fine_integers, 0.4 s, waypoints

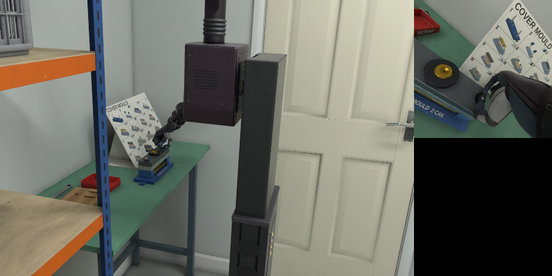R 392 -457 92, -1 0 -100, 99 -11 -1, 8, tips 14 25 90, 15 55 91, 6 38 54, -8 35 48, -18 35 44. Base. Camera -247 1107 663, 25 -92 -30, -96 -28 4
39206,-45722,9173,-23344,-20932,124,847,1409,2506,8956,1534,5474,9149,565,3751,5396,-801,3492,4810,-1840,3459,4355,0,0,0

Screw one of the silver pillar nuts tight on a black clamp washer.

39268,-46001,9195,-20612,-23643,104,923,1410,2411,9055,1503,5521,9194,565,3613,6079,-800,3386,5376,-1840,3359,4555,-1,-8,1
